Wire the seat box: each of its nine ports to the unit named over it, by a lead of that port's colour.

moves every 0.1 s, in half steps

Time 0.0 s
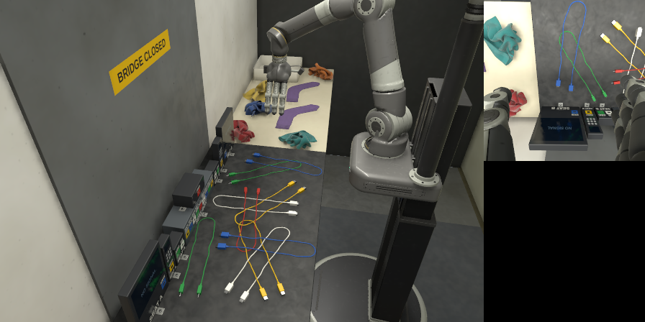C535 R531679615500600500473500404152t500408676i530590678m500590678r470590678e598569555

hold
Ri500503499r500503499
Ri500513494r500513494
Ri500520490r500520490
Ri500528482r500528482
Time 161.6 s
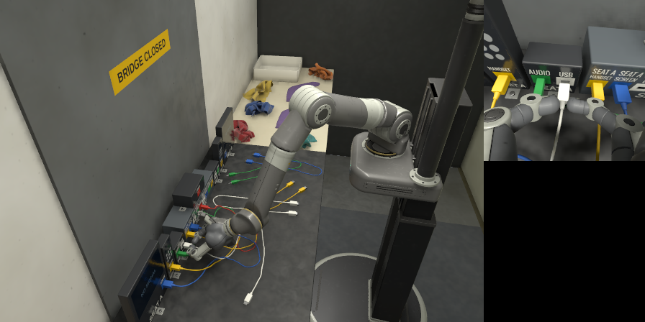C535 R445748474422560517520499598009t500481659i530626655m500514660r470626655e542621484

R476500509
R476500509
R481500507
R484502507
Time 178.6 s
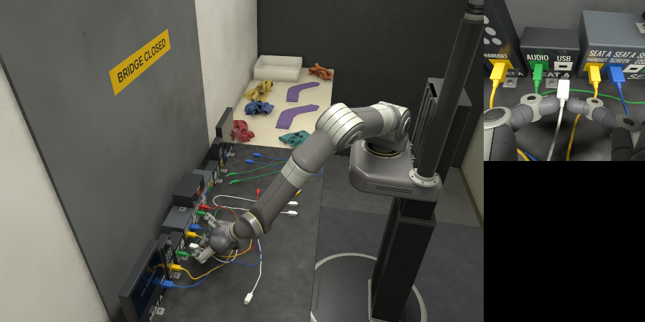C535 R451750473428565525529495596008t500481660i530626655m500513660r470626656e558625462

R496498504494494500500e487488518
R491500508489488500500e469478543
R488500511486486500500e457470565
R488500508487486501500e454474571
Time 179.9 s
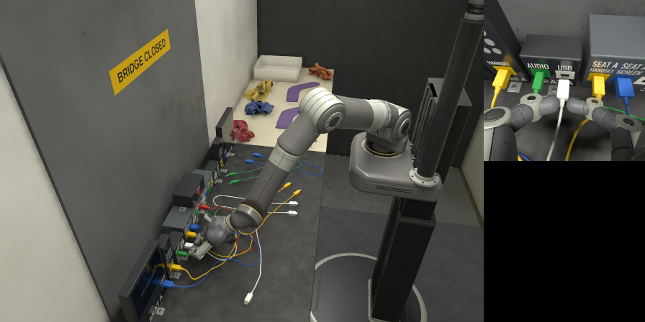C535 R447750474426566510518505598008t500481660i530626655m500513660r470626656e548619475

R494498503
R493498501
R493500501
R490500501
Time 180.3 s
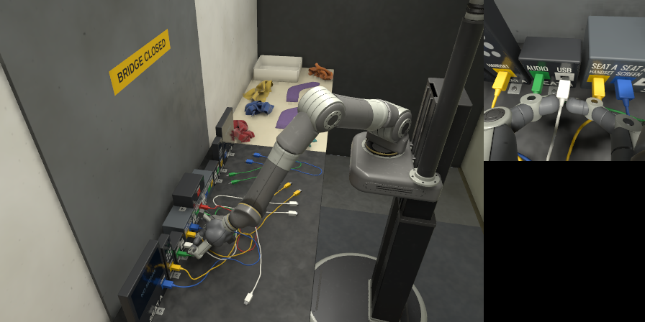C535 R446750474426566510518506598008t500481660i530626655m500512660r470626656e547619477

hold
hold
hold
R493502504501502501500
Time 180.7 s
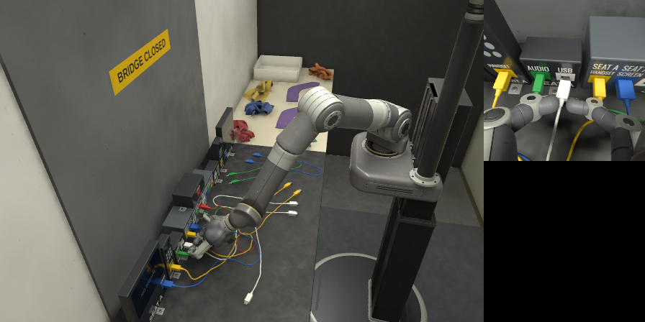C535 R446750474426566510518506598008t500481661i530626655m500512659r470626656e547619477

R493502507501506501500
R493502507500508500500
R494502508500508500500
R497502508
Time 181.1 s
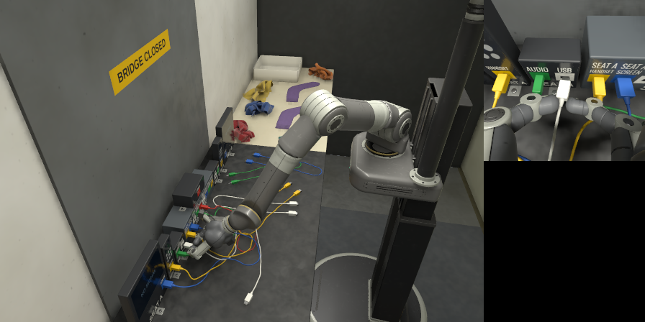C535 R446750474426566513522506597008t500481661i530626655m500512660r470626656e549620474

R500502508
R504502507
R504502504
hold
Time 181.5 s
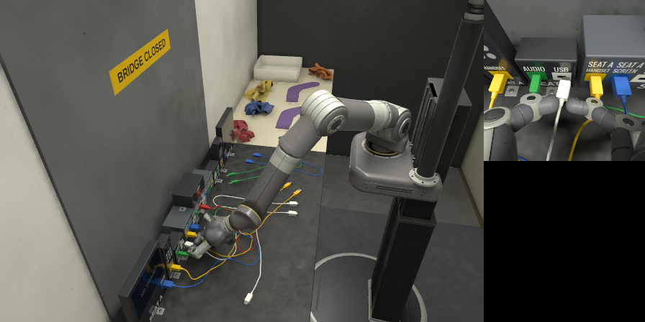C535 R446750475426566514523506597008t500481661i530626655m500512660r470626656e549620473

hold
R501500501
hold
R503500500
hold
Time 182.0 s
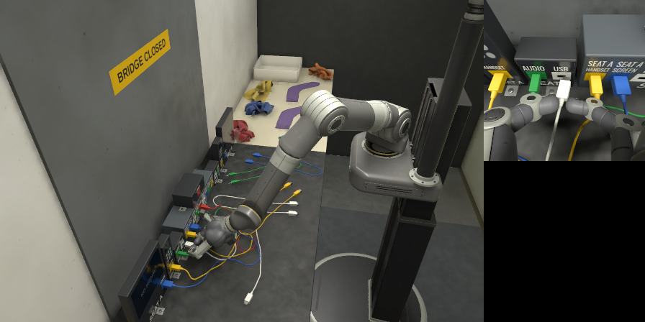C535 R446750475426566514523506597008t500481661i530626655m500512660r470626656e549620473

hold
hold
R500500500498496504500
R500500497497492508500
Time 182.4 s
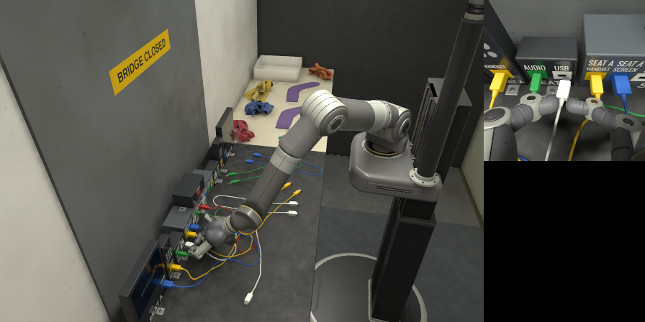C535 R447750475425565513522506597008t500481661i530626655m500512660r470626656e549620474

R500500494494492511500
R500500494495492510500
R499500496497494506500
hold
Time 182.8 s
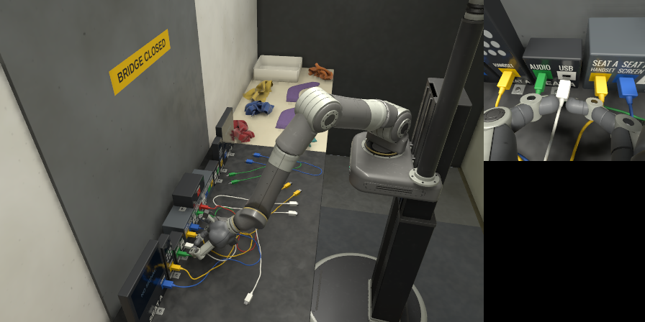C535 R447750474421560507516510598008t500481661i530626655m500512660r470626656e546620478

hold
hold
hold
R499498501
hold
R499498501
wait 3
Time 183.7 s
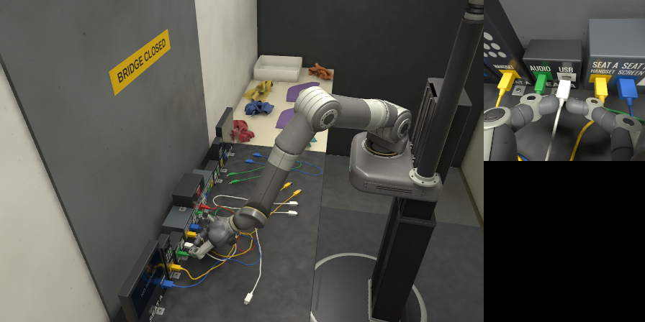C535 R446750474420560506516511598008t500481661i530626655m500512660r470626656e545620479

hold
R497500500
R496500501
R494500503
R494500503
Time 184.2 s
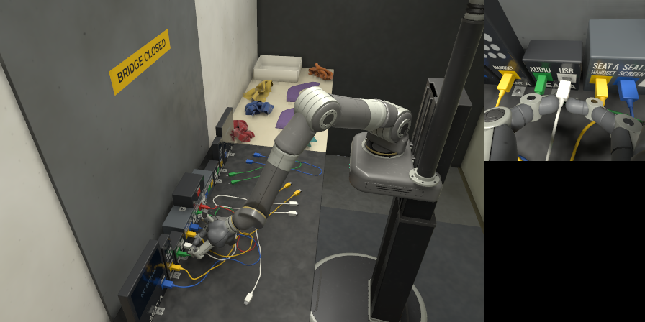C535 R446750474421560506516511598008t500481661i530626655m500512660r470626656e545620479

R491500503
hold
R494500503
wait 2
R493500504
R490502507
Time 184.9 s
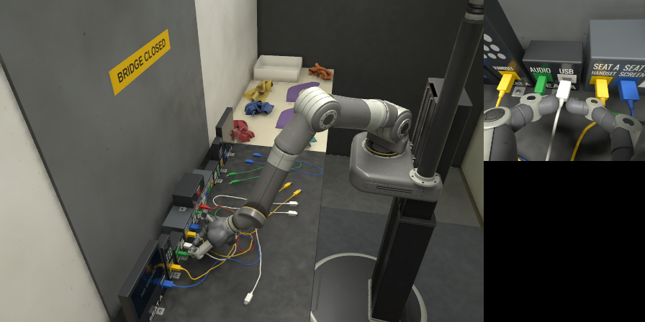C535 R445750474421560506516510598008t500481661i530626655m500512659r470626656e545620479

R488502508
R486502508
R484502509
R484502509
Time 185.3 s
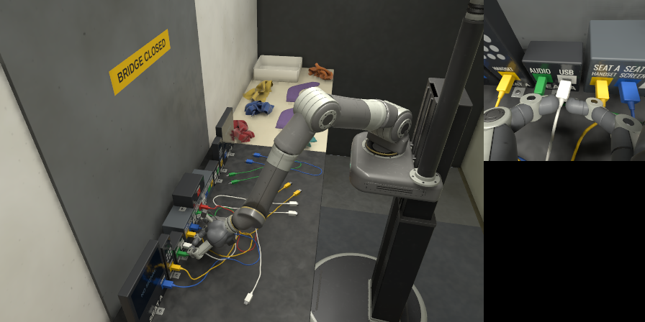C535 R445750474420560506515511598008t500481661i530626655m500512659r470626656e544621479

R484502509
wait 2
R484502512
R484500515
R483500517
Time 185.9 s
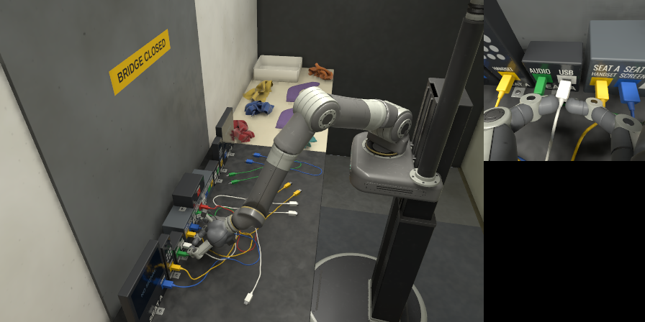C535 R445750474420560506515511598008t500480661i530626655m500512659r470626656e544621480

R481502518
R477500519
R474500519
R471500522
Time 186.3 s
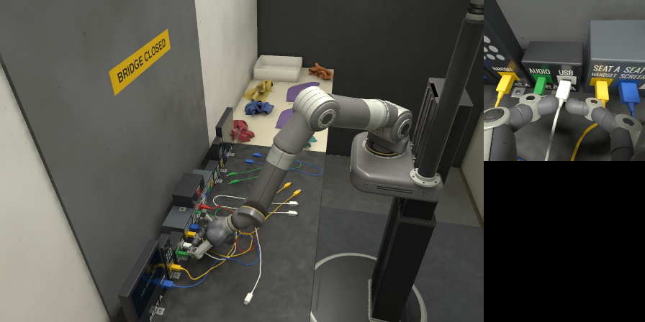C535 R445750474421561505515511598008t500480660i530626655m500511658r470626656e544621480

R468502522
hold
R470502523
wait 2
R468502522
hold
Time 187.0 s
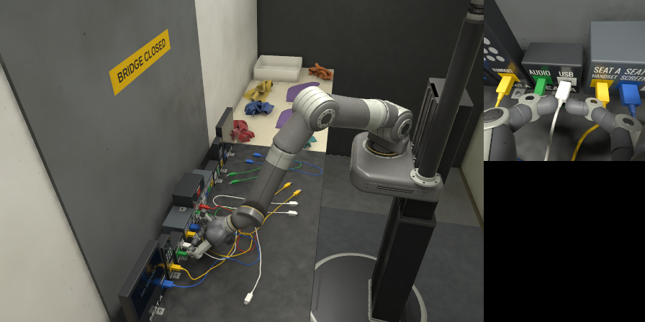C535 R444750474420560505514511598009t500479660i530626655m500511658r470626656e543621481

hold
R483502514t500496498i500498501m500513503r500498502
R496500504t500495498m500516503
R500500500t500494497i500499501m500518503
R506502500m500517503
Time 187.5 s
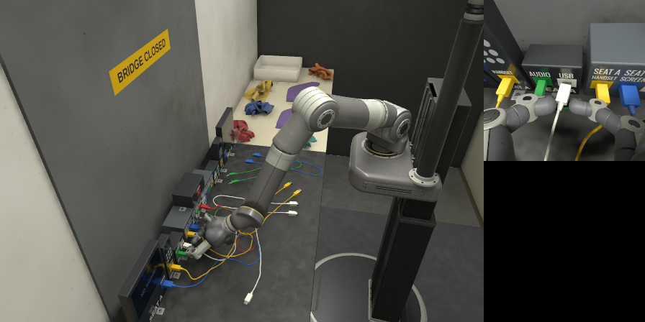C535 R444749474420560506516511598019t500476658i530624657m500518658r470625657e544620480

R507504502t500499500m500515503r500499501
R504506504503502497500
R501508507510506490500m500510503
R500510508516510485500e540522435
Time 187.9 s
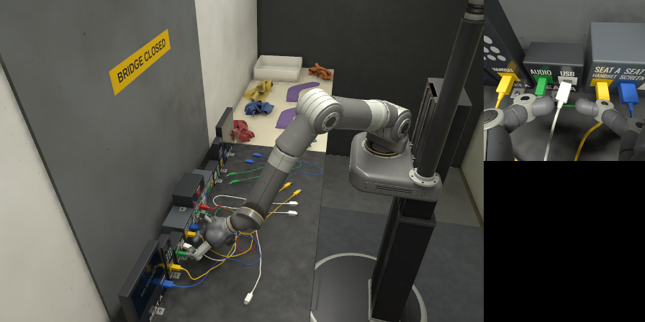C535 R445749474421561509517508598027t500474657i530625657m500525659r470624657e547621475

R498510507515510486500m500506503r500500499e546532426
R499506501513506490500t500501501m500503502e540534437
R496508504512506492500m500494499r500501499
R494510503509506492500m500492498
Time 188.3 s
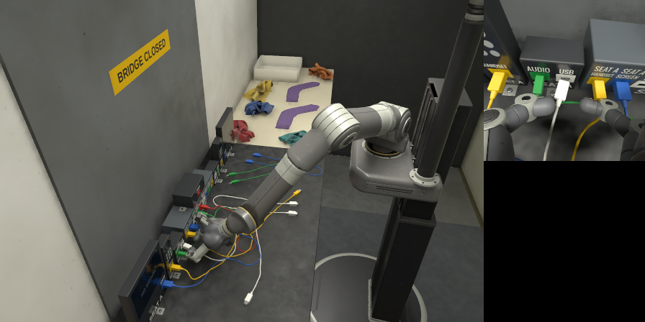C535 R445750474428567520523495597031t500476656i530625657m500531662r470624657e556626463

R496512504507506493500m500492498e499516493
R496512507t500498503e497510497
Rt500497504e493510501
Rt500496504
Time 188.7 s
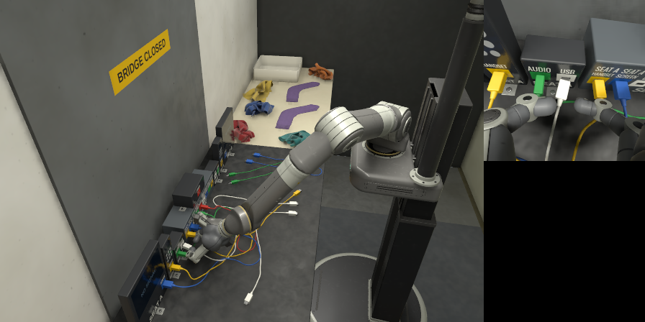C535 R445749473430568522524493597023t500478656i530625657m500523660r470625657e557627461

R496512507503502500500t500500503m500496500
R499506501501500501500t500500501i500499501m500495498r500499501e500502500
R504500496499498501500t500508496i500496504m500483492r500495505
R511500495496496501500t500516491i500493506m500472483r500493506e507490499
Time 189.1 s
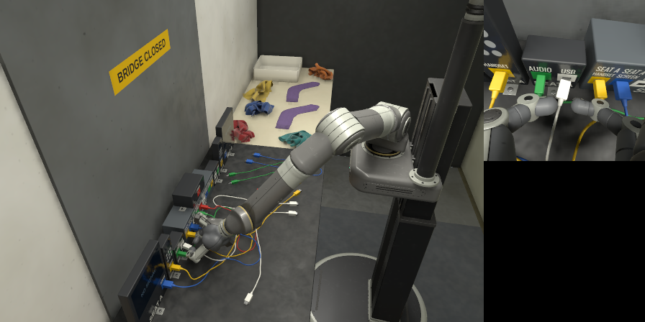C535 R445749473430568521523494597015t500479657i530624658m500517658r470624658e558627460

R516502493493494501500t500518490i500492507m500473483r500493506e501488504
R510510499493494501500t500496503i500504496m500511507r500504497e484486521
R500514497493492501500t500493505e466486540
R492510497493494501500i500508493e468488539
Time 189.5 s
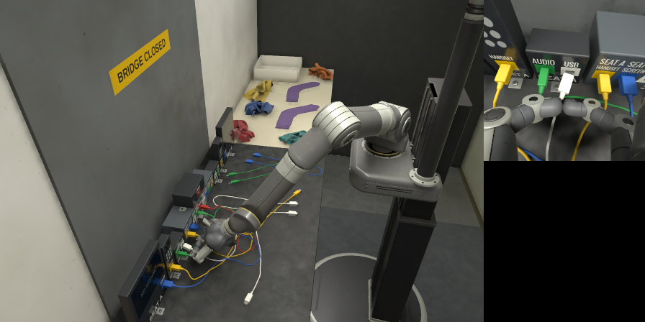C535 R447751472428568515519499598000t500485655i530619662m500508655r470620661e555624465

R490504498494496500500i500505496e478494526
R492502500t500497501i500505496r500501499
R493502501i500502498
hold
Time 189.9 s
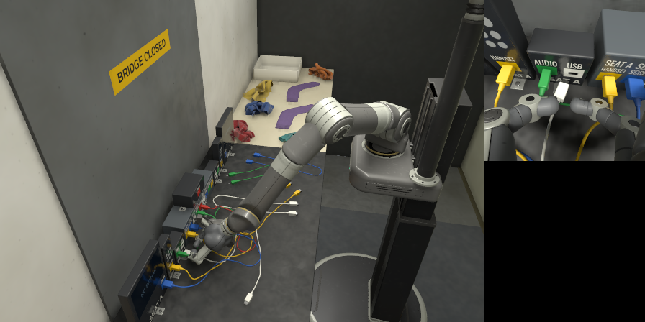C535 R446752471428568510516502599014t500481657i530624657m500518660r470625657e552623468

Rt500497502i500501499
hold
Rt500497502i500503497
Rt500497502
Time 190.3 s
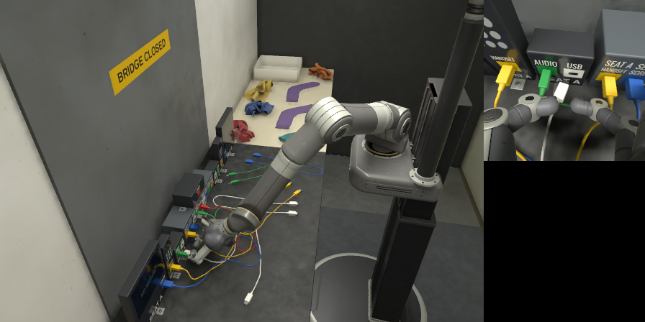C535 R446752471428568510516502599015t500480657i530623659m500518660r470625657e552623468

hold
Rt500496502i500503497
hold
R504500499503506500500
R514498492506512500500t500497502
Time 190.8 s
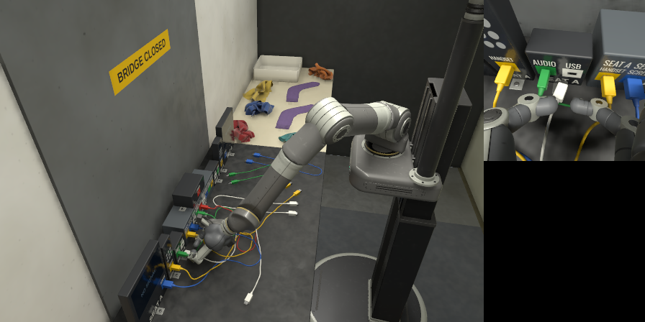C535 R446752472428568512517501599016t500479658i530622659m500518660r470625657e553624466

R513498488506512500500e554534432
R509500483504510499500t500498502e547538442
R502500484503510500500e532528461
R505502482506510500500t500499501e510516485
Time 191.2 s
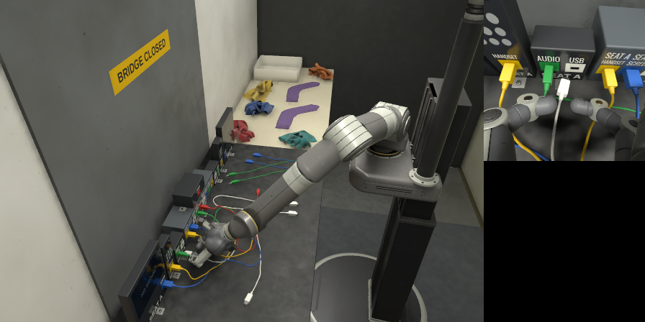C535 R448751469429568519525499597017t500478659i530622659m500518660r470625657e562630455

R505508487506510497500e494506503
R503516492503508497500t500499500e480504514
R500516497503506500500
R499514499
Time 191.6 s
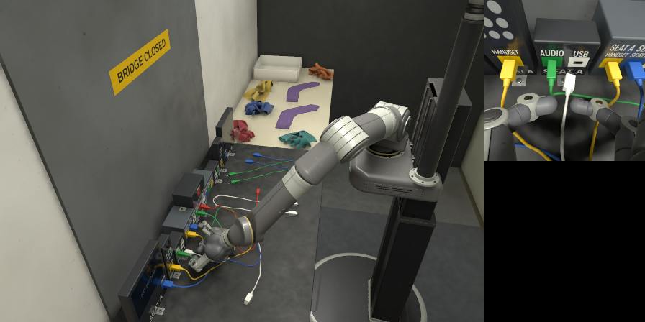C535 R449754467431568525531495595017t500478659i530622659m500518660r470625657e560632456

R499508499
Rt500501499
hold
hold
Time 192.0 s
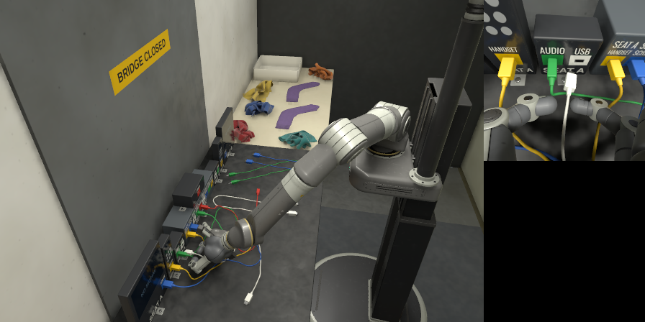C535 R448755467431568526531495595017t500478658i530622659m500518660r470625657e559633456

R501500501i500502498
R504500504t500505500m500495500
R506500506
R506500506t500505500i500503497
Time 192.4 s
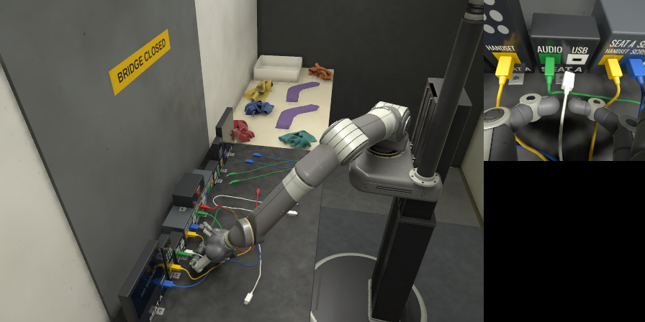C535 R449755468431568526531495595009t500482658i530621660m500514660r470625657e560633456

R504500504t500504500m500495500
Rt500504500m500495500
Rt500504500m500495500
Rt500504499m500495500
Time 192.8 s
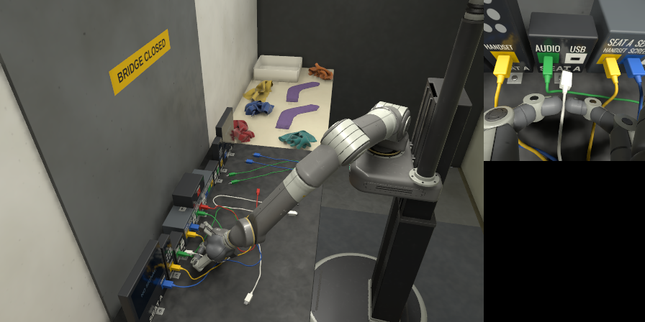C535 R449755468431568526531495595002t500485659i530621660m500510660r470625657e561633455

Rt500505500m500495500
Rt500505499m500494499
Rt500502498m500496498
Rt500506496i500501499m500491495r500495504
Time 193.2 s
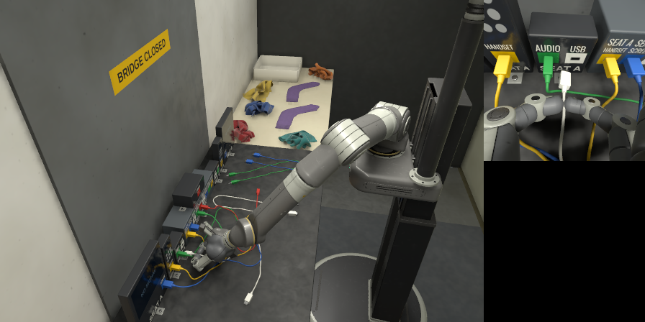C535 R449755468431568526531495595000t500486659i530621661m500509661r470625657e561633455

Rt500509494i500497502m500486491r500493506
Rt500510494i500493505m500485491r500493506
Ri500493505r500492506
Ri500496503r500492506
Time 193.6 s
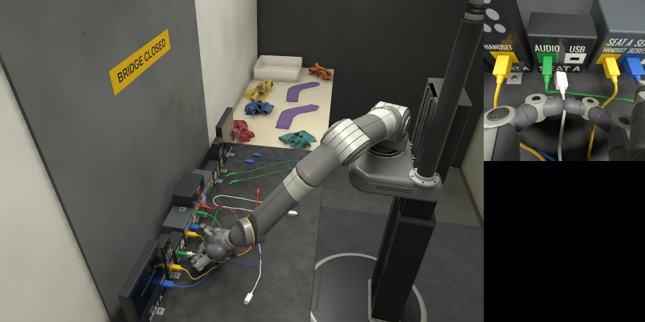C535 R450755468431568526532495595000t500488658i530611668m500507660r470616664e561633455

Ri500498502r500492506
Ri500498501r500492505
Rr500492505
Ri500497502r500492505
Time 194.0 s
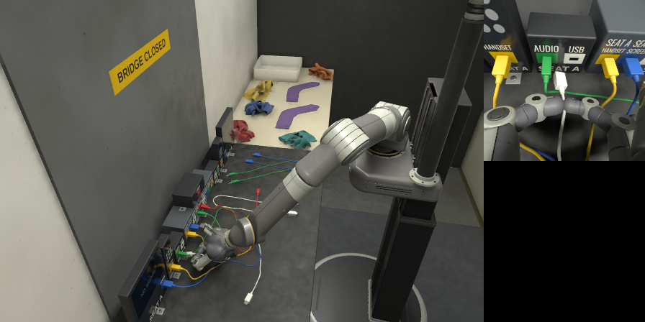C535 R450755469432568527532494595000t500488658i530611668m500507660r470610668e560633456

Ri500493504r500492505
Rr500492505
R500498497r500492505
R502492493499500499500i500492504r500492505
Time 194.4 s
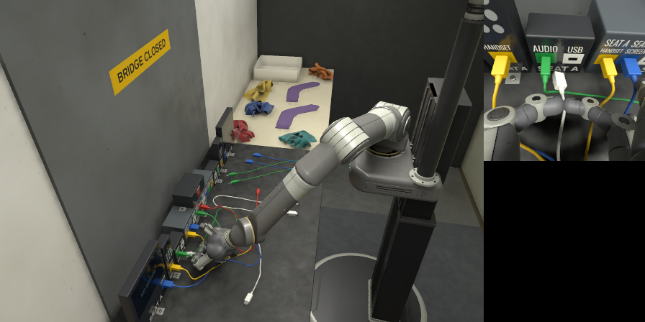C535 R450754469432568527532494595000t500488658i530608670m500507660r470606671e560632456

R507488493500500500500i500492505r500492505
R517484495503502500500i500492504r500493504
R530484497504504499500t500506497i500493503m500490495
R538490494504504499500t500507496i500496502m500489494
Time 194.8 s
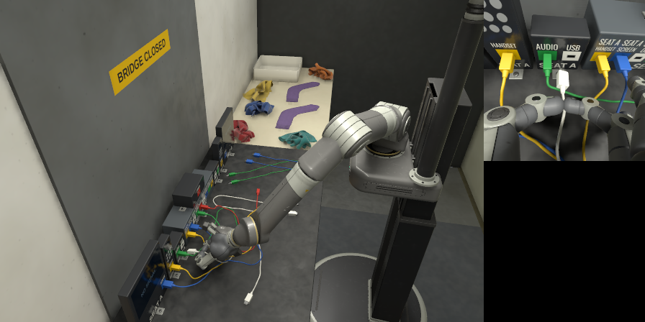C535 R454751468433568530533492594000t500488658i530597675m500507660r470599675e562628457

R540500493504504499500i500496502m500488493
R538508491504504499500t500508495m500486492
R530518491503504497500
R518526496m500488493r500499500
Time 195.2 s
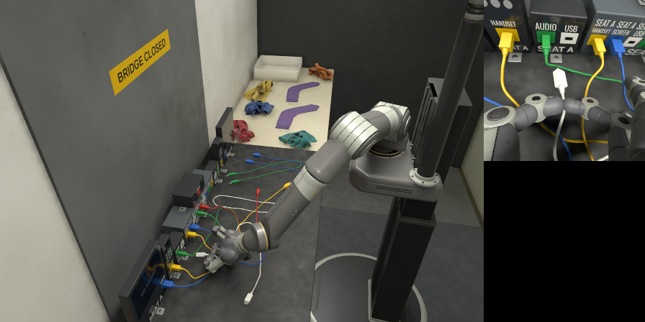C535 R462753466434568533535489593000t500488658i530595676m500507660r470598675e565627454

R507524502501502499500t500505497i500498500m500492496r500499500
R503520500t500504498i500499500m500494497r500498500
R501516501t500505497m500492496r500497501
R503514503t500506497m500491495r500496502
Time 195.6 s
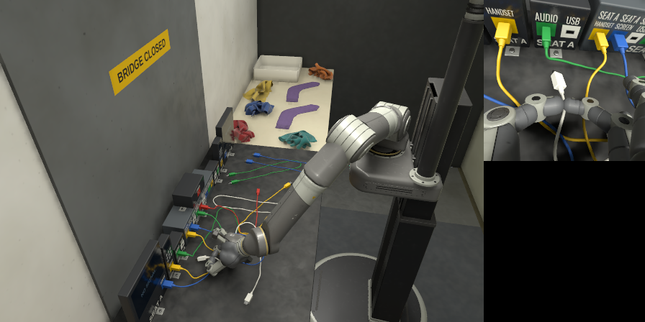C535 R462756466435567535535485593000t500488658i530594677m500507660r470598674e564630454

R503512503494502503500t500507496m500490494
Ri500501500m500488493
Rt500508495m500487492
Rt500509495
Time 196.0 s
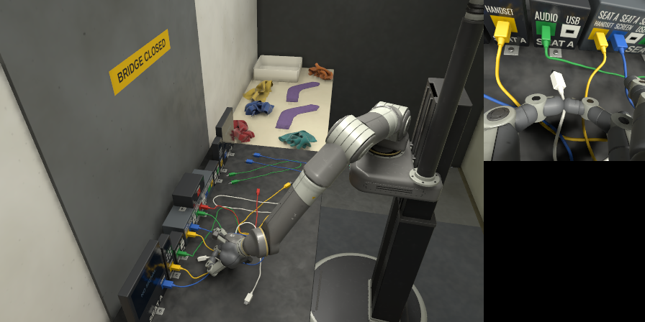C535 R462756466435567536535484592000t500488658i530595676m500507660r470597675e563630454

hold
R501508501t500507495i500502499m500489493r500499500
R500504500t500500498i500513493m500499497r500506497
R501502499t500490499i500520489m500511499r500520488
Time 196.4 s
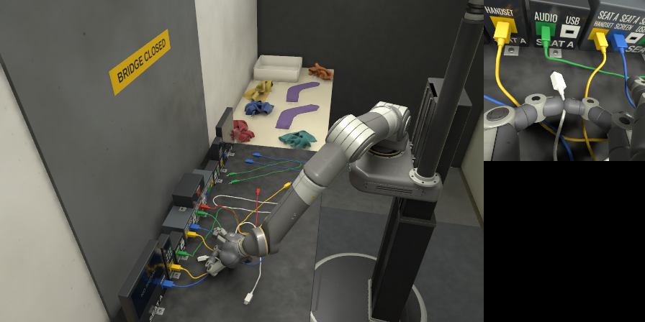C535 R462756466435568535535485592000t500487657i530601673m500508659r470600674e563629454

Rt500487500i500526483m500516500r500525484
R499502499t500487501i500519486m500516501r500521485
R496498498497498500500i500508493m500510501r500512490
R494496500499496499500t500497500i500504496m500503500r500505495
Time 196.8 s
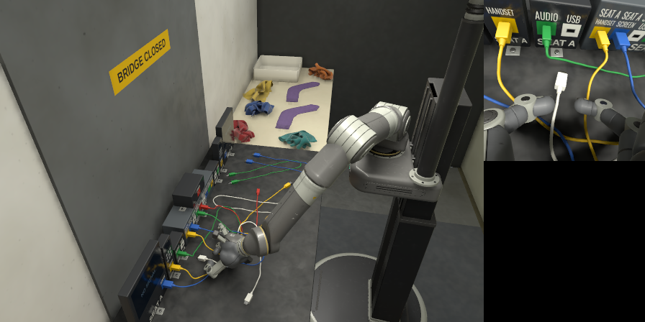C535 R462757465435568534535487593027t500474658i530622659m500524660r470624658e564630454

R494492500499492499500i500502498r500502498
R494488500497490497500m500499500
R492486500497488494500
R490488501499488496500
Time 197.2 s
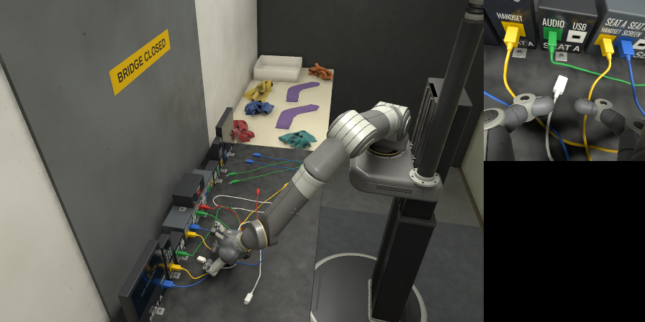C535 R460754465434570528527488596026t500474657i530625657m500524660r470625656e564627455

R492490500499490496500e506492500
R496492498499494499500e504496499
Re503496500
hold
